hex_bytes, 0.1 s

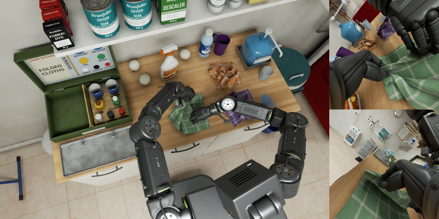R 163 1117 372, -39 91 -11, -88 -41 -24, 0, tips 13 32 105, 18 42 105, 3 45 105, -11 40 103, -23 40 92. L 131 1111 491, -8 100 -3, -91 -8 -39, 0, tips 13 -34 104, 18 -44 106, 3 -42 105, -11 -39 103, -23 -39 92. Base. Camera 2077, 1 93 37, 100 -1 0

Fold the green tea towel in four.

7F87B98197BB8067FFFFF8008008008008008008008008008008008008008008007FE7C98307EA7FF7DCFFF800800800800800800800800800800800800800800800800800800
